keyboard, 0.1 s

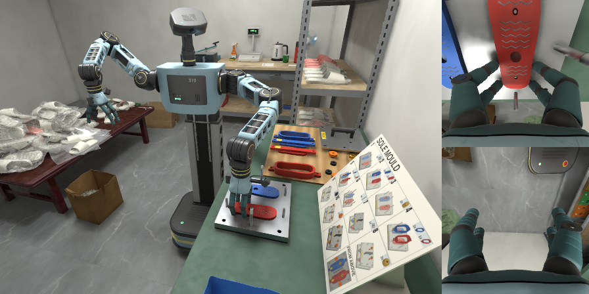R -567 406 1041, 0 100 0, 97 0 -23, 112, tips 19 -66 131, 19 66 131, -19 66 131, -19 -66 131. L 51 562 608, 1 100 -1, -30 0 -95, 53, tips 19 35 130, 19 -34 131, -19 -30 130, -19 32 131. Base. Camera 603, -1 48 88, 100 3 0

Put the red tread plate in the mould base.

L> r4 z4 thumb 0 -1 0
